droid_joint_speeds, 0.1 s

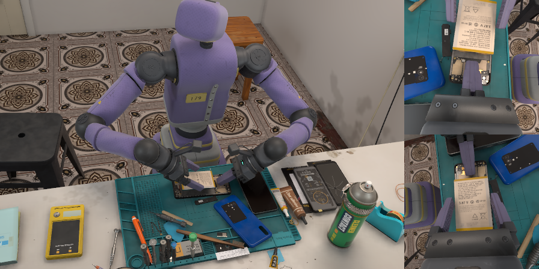R joints 53 55 -40 114 -78 68 -44, 370 -81 48, 5 76 -65, 100 -7 -1, 61. L joints 61 38 -54 106 94 -65 137, 375 -8 24, -5 -77 -63, -100 7 -1, 0. Torso joints 176. Camera 1097 -325 918, -70 24 -68, 25 97 8

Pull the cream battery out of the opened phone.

[0.01, 0.03, 0.03, -0.02, 0.05, 0.03, -0.03, 0.18, 0.00, 0.00, 0.00, 0.00, 0.00, 0.00, 0.00, 1.00, 0.000]
